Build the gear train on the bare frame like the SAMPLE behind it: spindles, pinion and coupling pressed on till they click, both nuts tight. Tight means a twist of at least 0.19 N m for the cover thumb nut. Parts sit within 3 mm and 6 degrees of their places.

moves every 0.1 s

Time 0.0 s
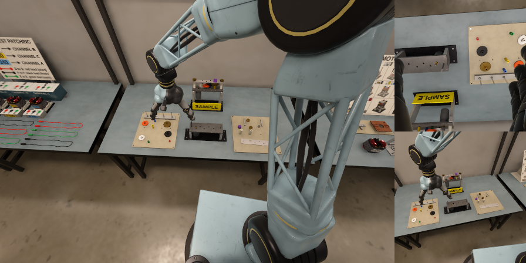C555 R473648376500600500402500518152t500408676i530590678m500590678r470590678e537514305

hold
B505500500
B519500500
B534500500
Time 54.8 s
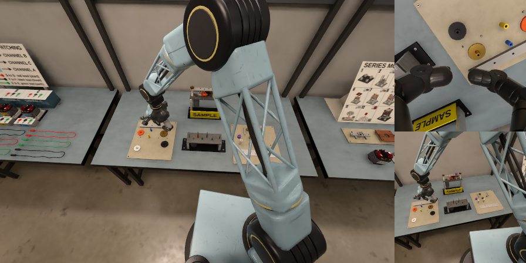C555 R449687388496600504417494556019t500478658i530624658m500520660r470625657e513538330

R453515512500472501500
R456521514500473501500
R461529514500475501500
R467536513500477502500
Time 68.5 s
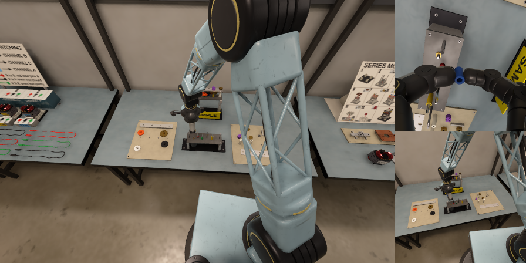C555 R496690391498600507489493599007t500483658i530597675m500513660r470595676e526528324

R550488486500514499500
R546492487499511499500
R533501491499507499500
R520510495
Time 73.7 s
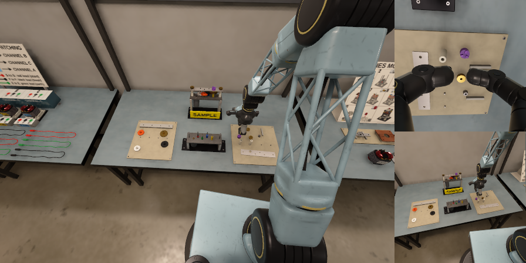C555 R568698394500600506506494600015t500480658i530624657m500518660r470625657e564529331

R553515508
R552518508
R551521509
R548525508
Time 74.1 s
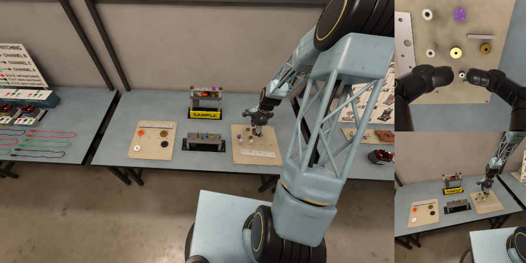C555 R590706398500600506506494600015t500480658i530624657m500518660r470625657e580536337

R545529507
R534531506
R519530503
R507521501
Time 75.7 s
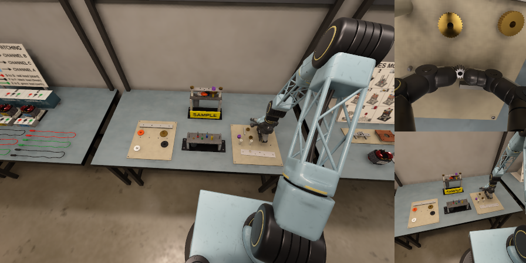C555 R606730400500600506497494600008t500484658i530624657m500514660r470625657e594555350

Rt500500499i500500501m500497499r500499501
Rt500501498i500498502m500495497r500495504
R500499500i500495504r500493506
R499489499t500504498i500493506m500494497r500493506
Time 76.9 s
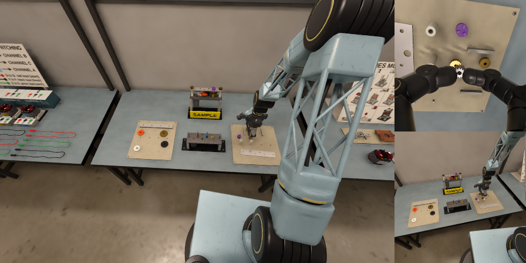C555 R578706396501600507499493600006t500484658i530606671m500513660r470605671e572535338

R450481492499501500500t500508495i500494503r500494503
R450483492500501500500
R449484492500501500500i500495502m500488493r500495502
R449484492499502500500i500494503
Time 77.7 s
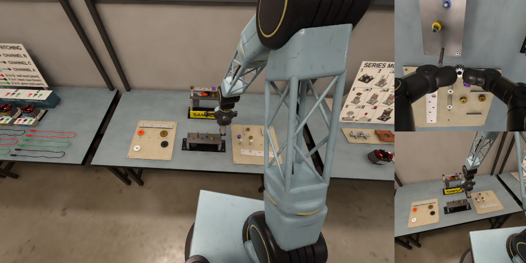C555 R534693389502600507503493600006t500484658i530595676m500513660r470596675e541525325

R448491492500501500500
R447494492
R447497491499501501500
R449504492499501501500
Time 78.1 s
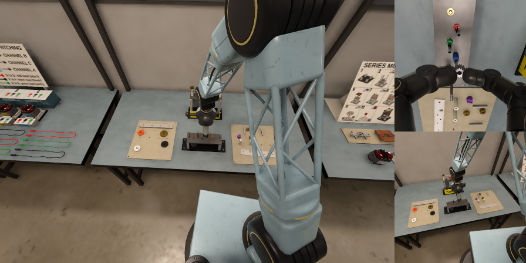C555 R511690385502600506505493600006t500484658i530595676m500513660r470595676e528524320

R453511493
R468518495
R486521497
R497514499
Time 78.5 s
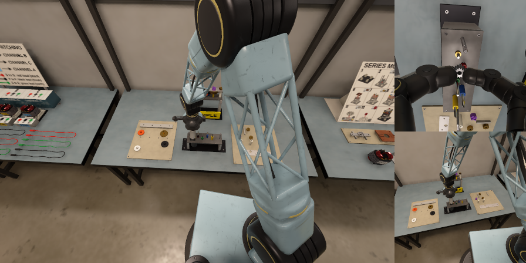C555 R497697383502600506506494600006t500484658i530595676m500513660r470595676e518530322

hold
hold
hold
hold
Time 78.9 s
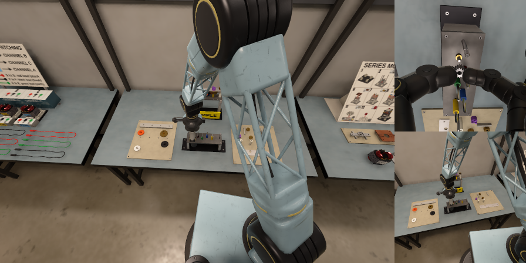C555 R496698383501600506506494600006t500484658i530595676m500513660r470595676e518530323

hold
R500507501
R501514502500500499500
R501515502
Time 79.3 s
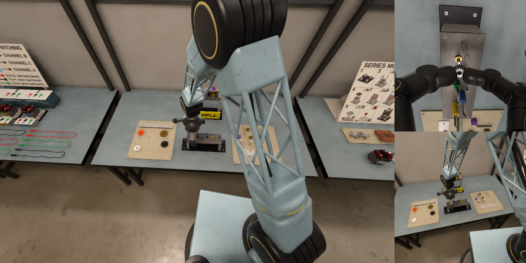C555 R496701383502600506505494600006t500484658i530595676m500513660r470595676e516532325

R500511500
R501508499
R501508499
R500508500
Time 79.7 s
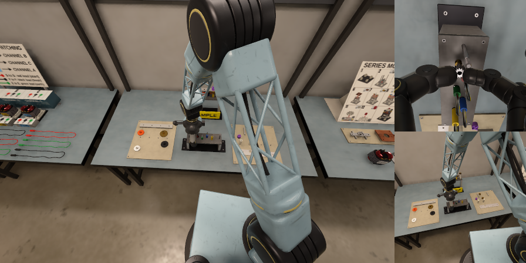C555 R496705383502600506505494600006t500484658i530595676m500513660r470595676e515535328

R500509501
R500508501
R500507501
hold
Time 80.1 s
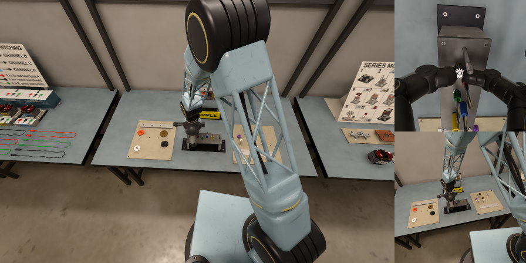C555 R496708384502600506505494600006t500483657i530595676m500513660r470595676e514537330

hold
R500501501
R500497501
R500497500
hold
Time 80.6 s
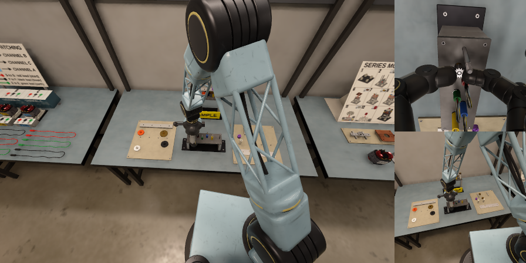C555 R496707383502600506505494600006t500483658i530595676m500513661r470595676e514536329

hold
R500499501t500504498m500494497
R500500501t500500499m500499500
Rt500499500m500501500
Rt500499500
R500501500t500499500m500502500
Rt500498500m500502500
Rt500495500m500505500
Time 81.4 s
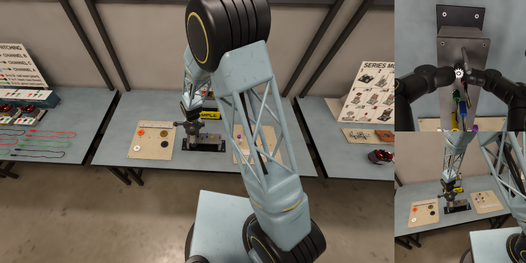C555 R496707384502600506505494600009t500481658i530595676m500514661r470595676e514536329

Rt500494500
R501500499t500497500i500507497m500504500r500507497
Rt500500499i500517491r500518490
Rt500501500i500522486r500520489
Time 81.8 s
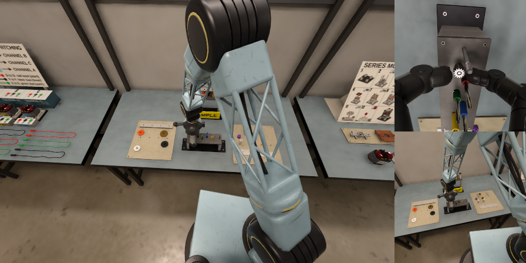C555 R497707383502600506505494600017t500478658i530605671m500518661r470605671e514536329

Ri500519487r500519488
Rt500501500i500512491r500514489
Ri500509493r500509492
R500494500m500500499r500506495
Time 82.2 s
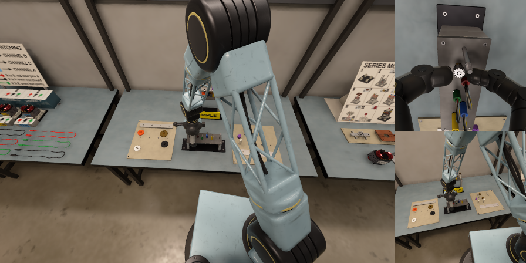C555 R497707383502600506505494600017t500479658i530622659m500519661r470622659e514536329

R500483500500501500500i500504497r500504497
R494471499500502500500
R485462499500504500500
R473464498500507500500i500501499
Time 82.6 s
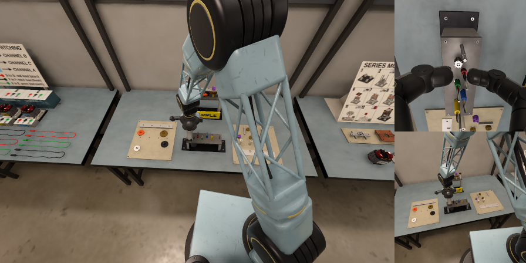C555 R492694383502600506510494599016t500479658i530623659m500518660r470625657e516530321

R462473497500508500500i500502498
R453485497500508500500
R449496497500509500500
R448503497500510500500
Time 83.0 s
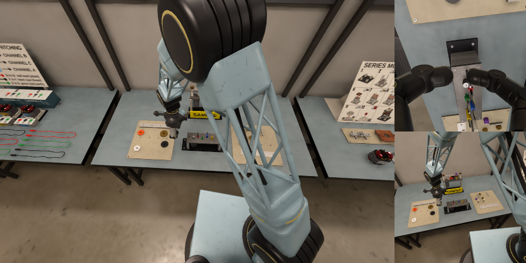C555 R472689382503600506524494597016t500479658i530623659m500518660r470625657e506529314

R449508496500510500500
R450511496501510500500
R450513496501509501500
R451515496501509501500i500503497
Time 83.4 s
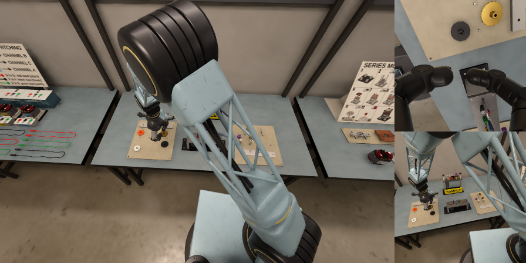C555 R450694380504600506538493592016t500479658i530623659m500518660r470625657e492537312

R452518497501510501500
R452519496500510501500
R453520496500509501500
R454522497501509501500
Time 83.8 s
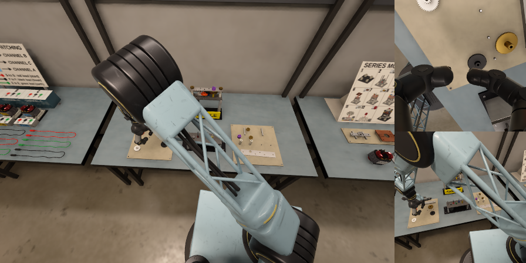C555 R429702379505600505552493585016t500479658i530622659m500518660r470625657e477549311

R455524497501509501500
R456525496501508501500
R458526496501507501500
R467526497501505501500
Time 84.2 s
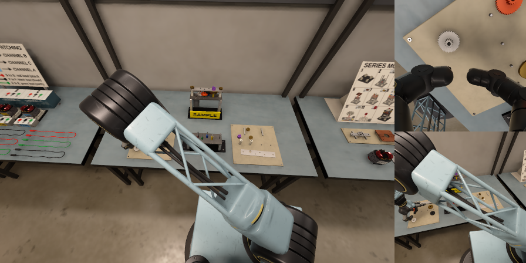C555 R410713377505600505561493579016t500479658i530622659m500518660r470625657e464564310

R480524499
R491517500
R497507500
hold
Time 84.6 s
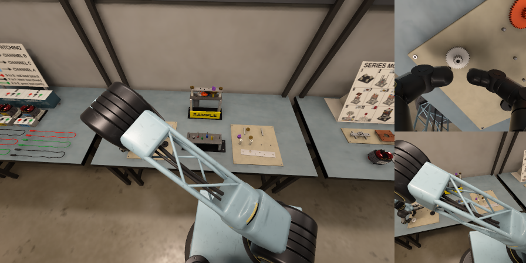C555 R406720377505600505562493578016t500479658i530622659m500518660r470625657e459572310

hold
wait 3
R501499500
hold
hold
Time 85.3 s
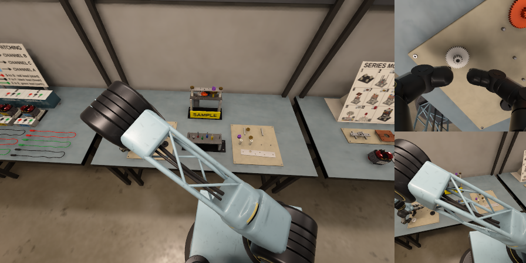C555 R406719377504600506562493578016t500479658i530622659m500518660r470625657e460572310

hold
R500509500499500500500
R500518500
R500521500
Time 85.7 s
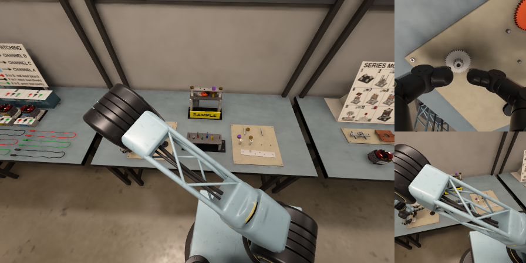C555 R406724377505600505562493578016t500479658i530622659m500518660r470625657e459575311

R500516500500500500500t500502500i500502498m500499500
R501509500t500505500m500495500
R501505500
Rt500504500i500503497m500495500
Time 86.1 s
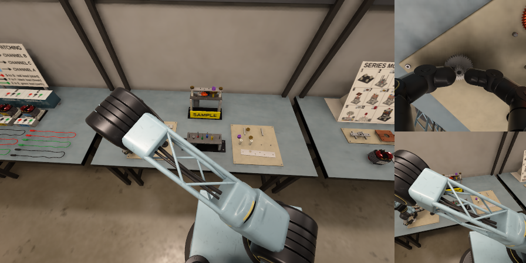C555 R406728377505600505562493578009t500483658i530621660m500515660r470625657e458578313

Rt500504500m500495500
R500499500m500495500
Rt500499499m500499499
R501498500t500501498i500502498m500496497r500498501
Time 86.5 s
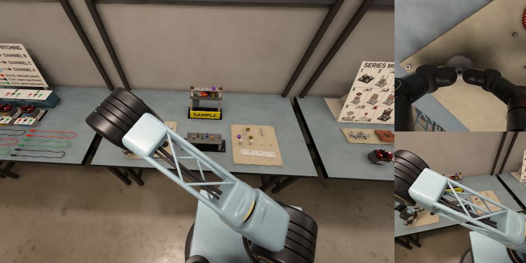C555 R406728377505600505562493578006t500483658i530621660m500513660r470625657e458578313

R502489500t500503497i500498502m500493495r500494505
R506477501500499500500i500494505r500492507
R519469502500497500500t500505498i500492506m500493497r500492506
R533466503500495500500i500492506r500492506
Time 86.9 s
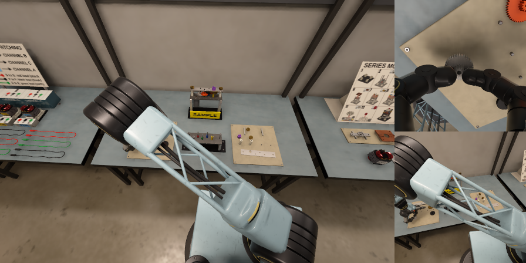C555 R412718378504600505560493580006t500483658i530614666m500512660r470616665e462570312

R541467504500493500500i500493505r500492506
R544469503500492500500i500494504m500492496r500492505
R546471504500491499500t500505497i500495503r500492505
R547472504499490499500r500493504
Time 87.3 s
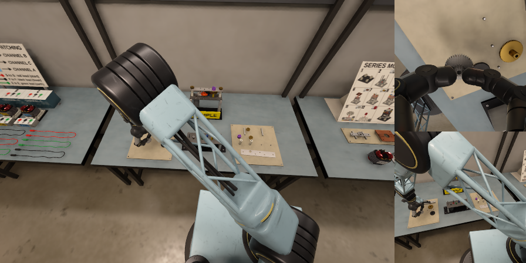C555 R431705379503600506549493587006t500483658i530607671m500512660r470606671e474553312

R548473504499490499500i500496502r500492504
R548474505500491499500i500495502r500493504
R548475505500490499500i500495503r500493503
R549476504499490500500i500495503r500494503
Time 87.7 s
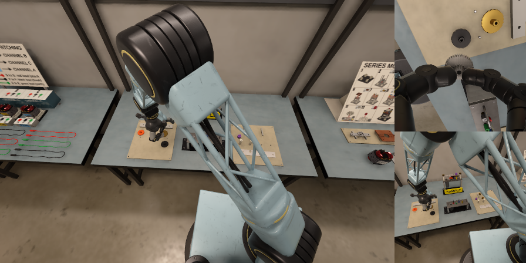C555 R452694381502600507535493594006t500483658i530602673m500512660r470598675e490539313

R549477505499490500500i500494503
R549477505500490499500i500497501r500497501
R549478504500491499500
R550479504499491500500i500498500
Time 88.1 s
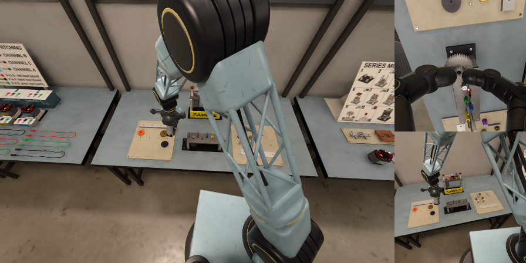C555 R473684383501600507520493598006t500483658i530598675m500512660r470594676e507528313

R551479505499491500500
R550480505500492499500
R550482504500493499500
R548487504500494500500
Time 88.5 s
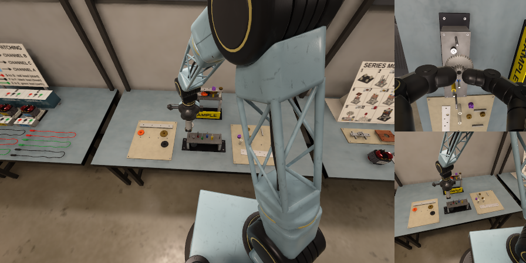C555 R495676385500600508508492599006t500483658i530595676m500512660r470594676e523520310

R536498504500496500500
R521508502
R507508501499500499500
hold
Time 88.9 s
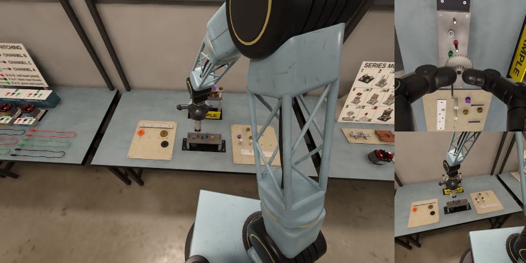C555 R503678386500600507506493600006t500483658i530595676m500512660r470594676e529520312

R501500500
hold
hold
hold
hold
